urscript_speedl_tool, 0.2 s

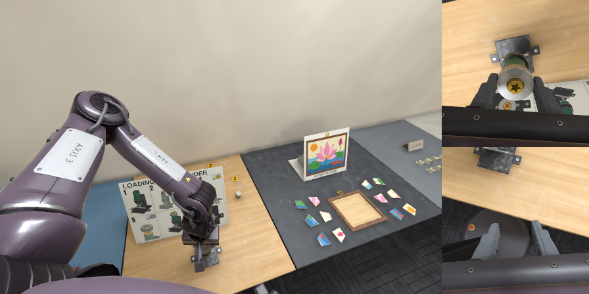R 93 677 18, -28 88 38, 81 0 59, 46. L -62 653 164, -1 100 -1, -100 -1 1, 50. Base. Head 14 45. Camera 821, 0 71 71, 100 0 0

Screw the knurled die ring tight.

speedl(in_tool([0.000, 0.000, 0.000, 0.00, 0.00, 0.00]), a=5) # right
rq_move(148) # right
speedl(in_tool([0.000, 0.002, 0.001, 0.00, 0.00, 0.09]), a=5) # left
rq_move(109) # left
set_base([0.000, 0.000, 0.00])
set_head([0.00, 0.00])
